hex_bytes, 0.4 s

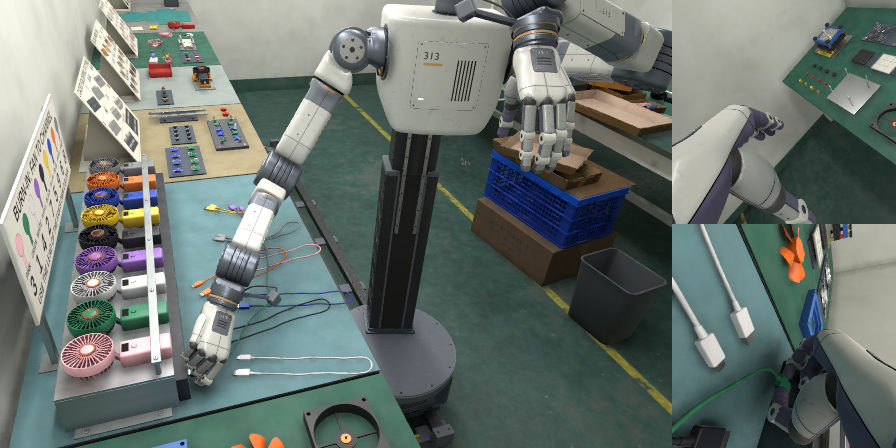R -234 776 662, -57 81 -17, 26 -2 -96, 4, tips 19 34 106, 18 60 108, 6 45 63, -11 43 55, -22 42 51. L 280 293 692, 0 100 0, -4 0 100, 96, tips 15 12 123, 21 -106 124, 4 -106 125, -13 -107 122, -28 -104 102. Base. Camera 791, 3 54 84, 100 -5 0

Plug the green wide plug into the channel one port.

7DB7DF81C7458096FBFFF8008008008057F37F2800800800800800800800800800800800800800800800000800800800800800800800800800800800800800800800800800800
